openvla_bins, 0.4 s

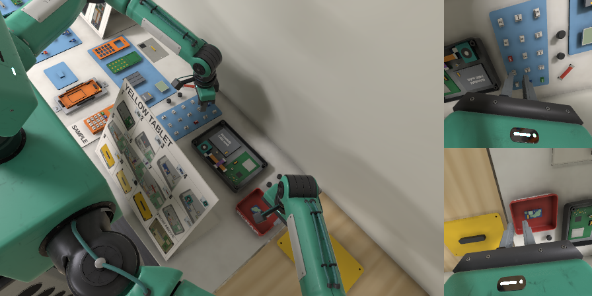R 148 198 909, -12 49 86, -66 -69 30, 20. L -68 -146 1085, -11 49 86, -26 -85 45, 20. Base. Camera 948, 11 -48 -87

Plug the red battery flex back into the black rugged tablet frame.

128 128 128 128 128 128 46 102 66 160 123 149 166 46 128 128 128
